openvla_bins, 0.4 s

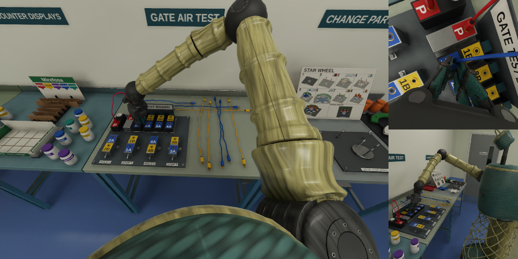R -305 -47 864, -22 51 83, 67 -54 51, 15. Base. Head -30 46. Camera 670, 0 -69 -72

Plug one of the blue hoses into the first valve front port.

127 129 128 127 127 128 63 128 128 128 128 128
